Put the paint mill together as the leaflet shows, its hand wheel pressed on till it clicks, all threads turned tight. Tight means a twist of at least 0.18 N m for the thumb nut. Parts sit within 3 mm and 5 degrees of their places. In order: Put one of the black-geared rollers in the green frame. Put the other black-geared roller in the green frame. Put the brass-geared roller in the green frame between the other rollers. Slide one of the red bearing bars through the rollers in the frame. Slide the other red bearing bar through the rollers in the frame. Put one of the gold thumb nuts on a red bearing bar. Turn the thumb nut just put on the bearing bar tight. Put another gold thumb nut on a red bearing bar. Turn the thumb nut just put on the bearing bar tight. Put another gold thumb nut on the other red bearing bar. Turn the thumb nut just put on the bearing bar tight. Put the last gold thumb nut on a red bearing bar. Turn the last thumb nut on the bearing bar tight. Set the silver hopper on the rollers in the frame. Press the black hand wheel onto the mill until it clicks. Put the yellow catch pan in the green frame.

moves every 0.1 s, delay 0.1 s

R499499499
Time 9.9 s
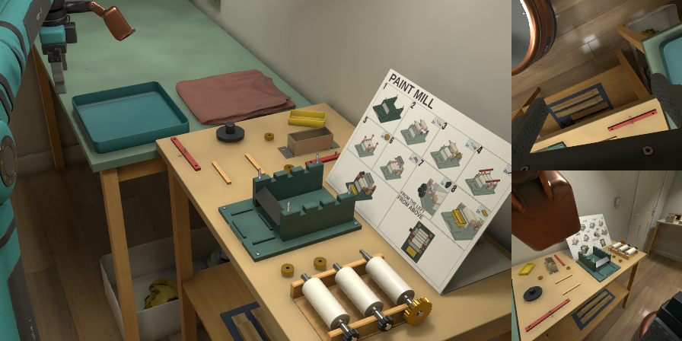C534 R393652557500600500476500597110

R504500494500500499500
R513503488501499498500
R526506476502498497500
R540509465502497496500
R551512455502497495500
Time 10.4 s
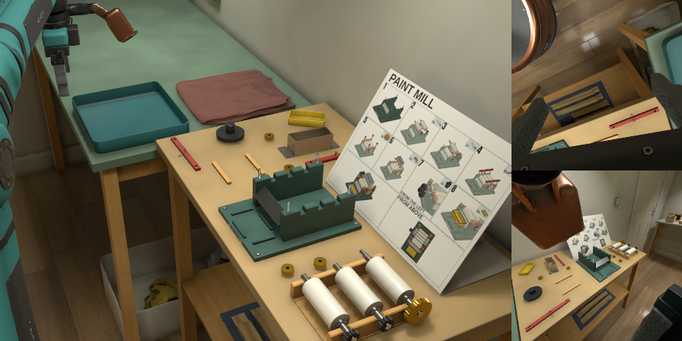C534 R397654553501600501475499597110

R558514449502497494500
R561516445502498494500
R563516444503498494500
R564516443503498494500
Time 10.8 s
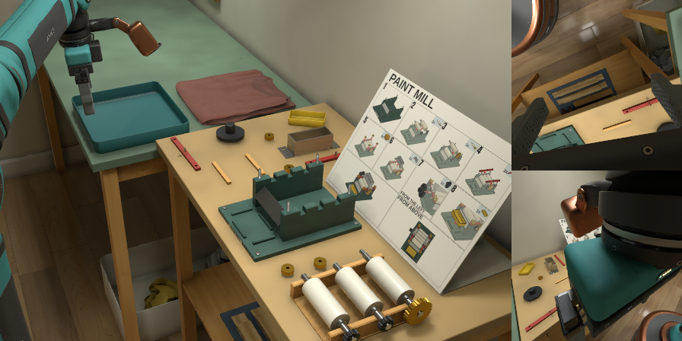C534 R412658541506600503473499596110

R564516443502497494500
R565516443502497493500
R565517443502497493500
R565517443502497493500
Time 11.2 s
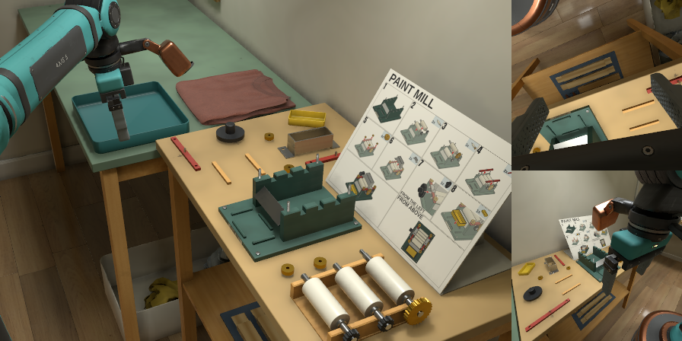C534 R432663525511599506470498595110

R565516443502497493500
R565516443502498493500
R565516443502498494500
R564517443501498494500
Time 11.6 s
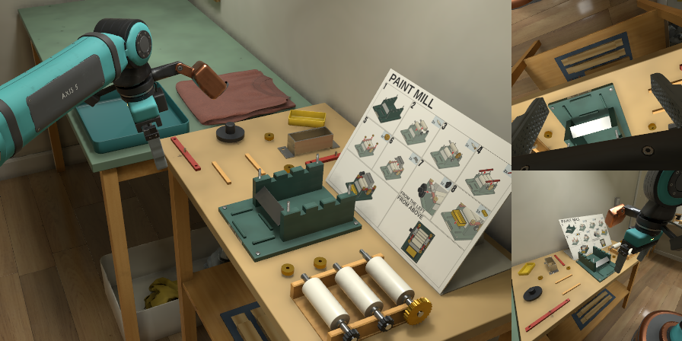C534 R452668508517598509467497594110

R564516443501497494500
R565516444501497493500
R565516444502497493500
R565516444502498493500
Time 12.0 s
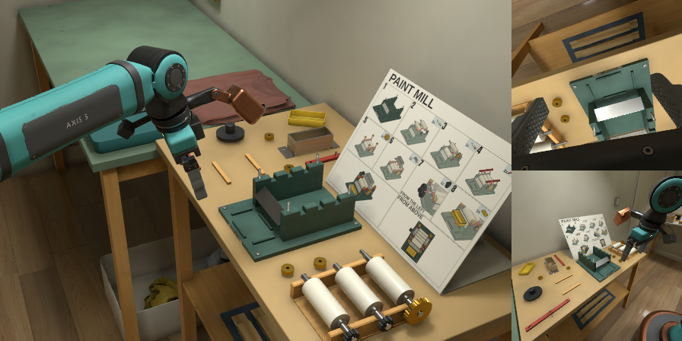C534 R471674491521597511464497593110

R565516443501498493500
R565516443501498493500
R565516443501498493500
R565517444501498493500
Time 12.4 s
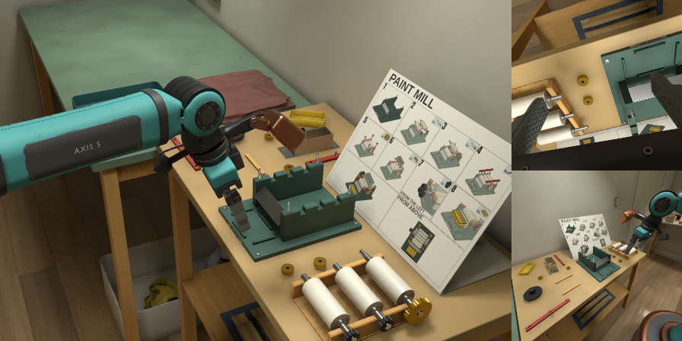C534 R491679475527595514461498592110

R565517444501498493500
R564519445501497493500
R560521447501497493500
R552522455501498494500
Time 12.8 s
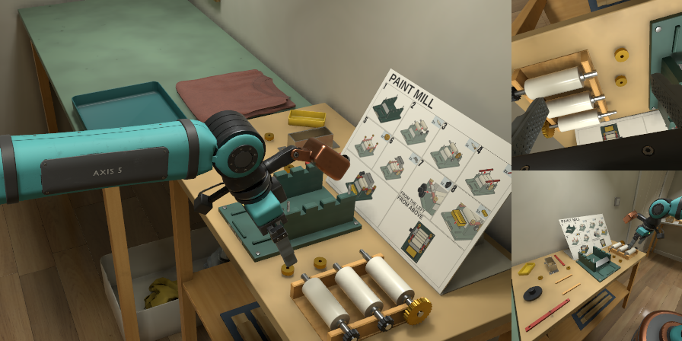C534 R512685457533593517458498591110

R539522465501499495500
R526517477500499496500
hold
hold
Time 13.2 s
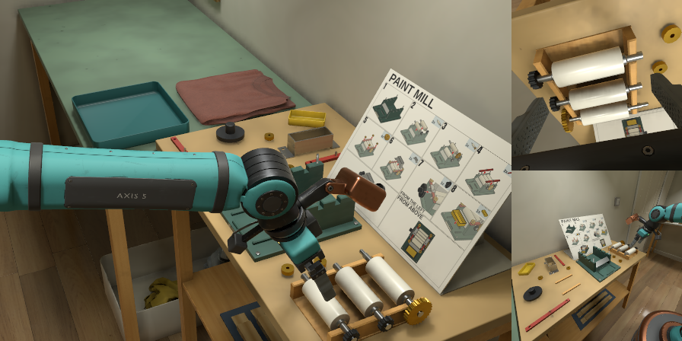C534 R524691446537591518457499590110

R502501498500500499500
hold
hold
R500501500
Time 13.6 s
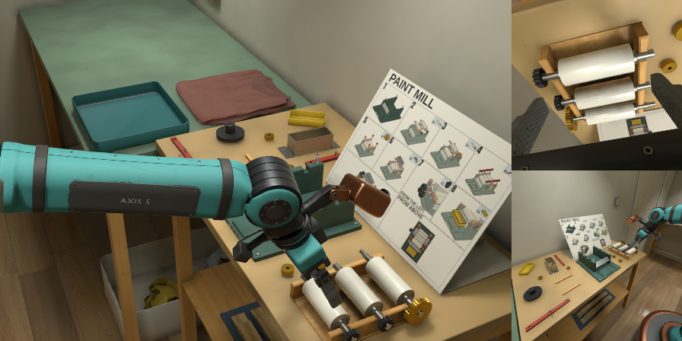C534 R525692445538591518456500590110

R503509502
R506518505
R510525506
R511528507
